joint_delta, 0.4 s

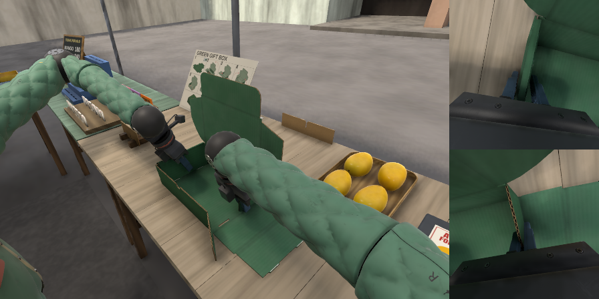R joints 99 47 -99 128 78 -82 82, 642 -125 17, 26 0 -97, 0 -100 0, 3. L joints 107 48 -106 135 69 -78 90, 623 130 32, 42 -1 -91, 0 -100 1, 26. Torso joints 461. Base. Camera 298 -484 513, 53 66 -53, 76 -65 -5

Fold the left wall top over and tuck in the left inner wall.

R492500493500488507498497 L501507501501502499493474 T499 B500500500
